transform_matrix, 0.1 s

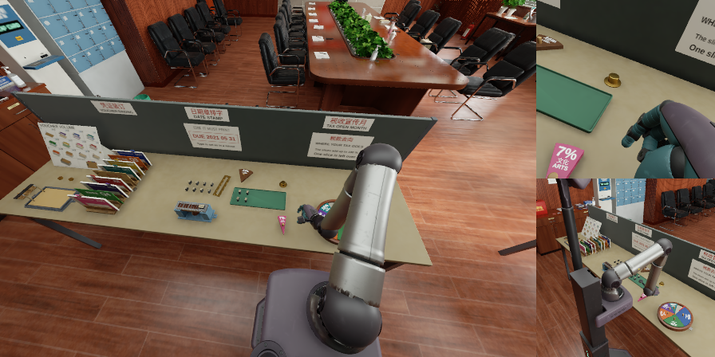R 470 64 903, 9 38 -92, 99 3 11, 24, tips 15 19 124, 15 74 126, 6 43 74, -10 40 66, -21 40 59. Base. Head 8 51. Camera 18 164 1756, 62 9 -78, 14 -99 0
matrix: -0.069 0.994 0.090 0.470 0.925 0.030 0.380 0.064 0.375 0.109 -0.921 0.903; gripper: 0.024; thumb: 0.015 0.019 0.124; index: 0.015 0.074 0.126; middle: 0.006 0.043 0.074; ring: -0.010 0.040 0.066; little: -0.021 0.040 0.059
base: 0.000 0.000 0.000
head: 0.139 0.890

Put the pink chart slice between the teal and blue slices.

matrix: -0.046 0.994 0.098 0.448 0.928 0.006 0.372 0.111 0.369 0.108 -0.923 0.883; thumb: 0.015 0.020 0.124; little: -0.022 0.040 0.059
head: 0.137 0.890
